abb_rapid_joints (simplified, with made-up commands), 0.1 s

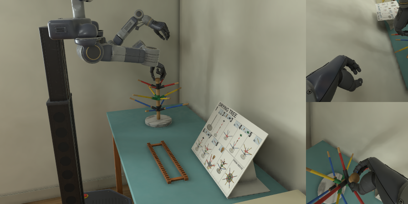R joints -19 81 -85 71 42 -89 87, 465 190 303, 0 0 -100, 100 4 0, 26, tips 15 25 124, 24 66 125, 6 66 125, -10 42 56, -22 41 51. L joints 65 78 -39 80 86 -81 -61, 564 411 534, 56 16 -82, -53 82 -20, 18, tips 15 -30 124, 24 -64 126, 6 -64 125, -10 -40 66, -21 -39 60. Torso joints 690. Base. Camera 158 -1484 718, 15 94 -32, 99 -17 -3
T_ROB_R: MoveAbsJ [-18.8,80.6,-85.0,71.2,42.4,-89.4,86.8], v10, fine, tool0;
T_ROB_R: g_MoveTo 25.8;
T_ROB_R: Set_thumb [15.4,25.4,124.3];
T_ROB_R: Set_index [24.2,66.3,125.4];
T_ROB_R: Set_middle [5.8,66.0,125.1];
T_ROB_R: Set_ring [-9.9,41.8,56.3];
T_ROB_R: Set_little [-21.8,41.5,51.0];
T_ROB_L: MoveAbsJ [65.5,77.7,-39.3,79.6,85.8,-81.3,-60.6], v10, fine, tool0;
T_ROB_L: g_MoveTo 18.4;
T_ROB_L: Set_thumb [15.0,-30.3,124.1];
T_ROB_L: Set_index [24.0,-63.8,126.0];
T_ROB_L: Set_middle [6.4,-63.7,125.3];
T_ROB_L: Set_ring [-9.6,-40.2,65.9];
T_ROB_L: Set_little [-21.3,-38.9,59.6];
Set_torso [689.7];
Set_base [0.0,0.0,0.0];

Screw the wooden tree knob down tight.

T_ROB_R: MoveAbsJ [-23.4,80.4,-83.4,65.8,41.5,-96.3,95.3], v300, fine, tool0;
T_ROB_R: g_MoveTo 10.8;
T_ROB_R: Set_thumb [16.6,36.0,121.8];
T_ROB_R: Set_index [22.6,60.9,124.1];
T_ROB_R: Set_middle [5.8,62.6,123.8];
T_ROB_R: Set_ring [-9.9,42.7,55.8];
T_ROB_R: Set_little [-21.3,41.1,51.6];
T_ROB_L: MoveAbsJ [65.4,77.8,-39.4,79.8,85.7,-81.2,-60.4], v10, fine, tool0;
T_ROB_L: g_MoveTo 18.8;
T_ROB_L: Set_thumb [14.9,-30.3,124.1];
T_ROB_L: Set_index [24.0,-64.6,125.9];
T_ROB_L: Set_middle [6.4,-63.6,125.3];
T_ROB_L: Set_ring [-9.7,-40.0,65.4];
T_ROB_L: Set_little [-20.8,-39.4,59.8];
Set_base [0.1,0.0,0.0];
